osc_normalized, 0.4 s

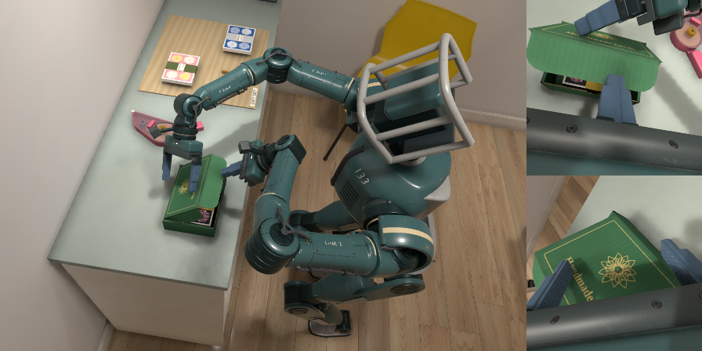R 578 19 117, 4 70 -71, 75 -49 -45, 110. L 449 0 160, 74 -4 -67, -4 -100 0, 0. Camera 382 624 1103, -3 -55 -83, -99 -8 9

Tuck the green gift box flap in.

[0.000, 0.000, 0.000, 0.000, 0.000, 0.000, -1.00, 0.002, -0.007, -0.007, -0.010, 0.002, 0.007, 1.00]
